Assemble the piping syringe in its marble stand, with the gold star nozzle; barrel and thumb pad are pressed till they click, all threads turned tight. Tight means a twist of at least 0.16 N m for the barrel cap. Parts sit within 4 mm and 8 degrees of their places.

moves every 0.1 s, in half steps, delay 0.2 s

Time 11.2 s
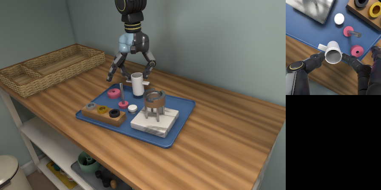C532 R486591448500600500400500497040t500467675i530605671m500530677r470605671e546458372

R528426423498412499500r500493504
R530438413496408498500t500527491i500496502r500493503
R532444409497408497500i500497501m500459482
R532446407497408497500
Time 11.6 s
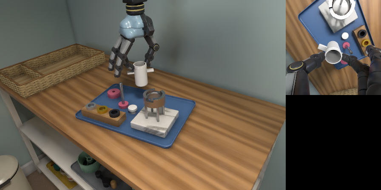C532 R491576434500600500419500441040t500467675i530597675m500530677r470597675e558443365

R531448407496412498500
R533456405496420498500
R532472409496432498500
R522506433496458498500
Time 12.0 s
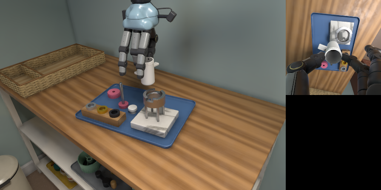C532 R497565416501600500468500405040t500467675i530595676m500530677r470594676e570430356

R511536463498482499500
R505538489497496501500
R502516496
hold
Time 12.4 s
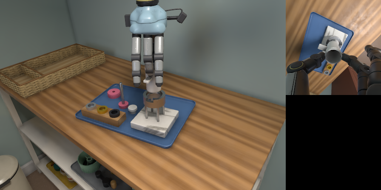C532 R500569406502600499487499401040t500467675i530595676m500530677r470594676e572428354

hold
hold
R501504498498498499500
R502508496498496499500
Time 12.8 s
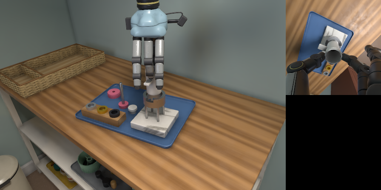C532 R500569406501600499487499401040t500467675i530595676m500530677r470594676e573428354

R501514498
R500516500500498500500
R500520500
R500526500
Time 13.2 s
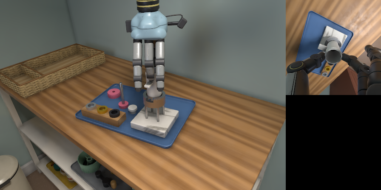C532 R500572406502600498489498401040t500467675i530595676m500530677r470594676e572429356

R500534500
R500540500
R500540500
R500536500
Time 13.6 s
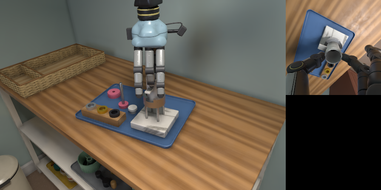C532 R500578406502600498489498401040t500467675i530595676m500530677r470594676e570432359

R500530500
R500524500
R501520498
R501520498
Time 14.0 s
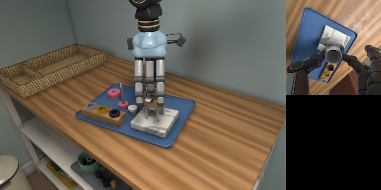C532 R500584406502600498489498401040t500467675i530595676m500530677r470594676e568435361

R501520498
R500526500
R501530498
R503530499t500528490m500458482
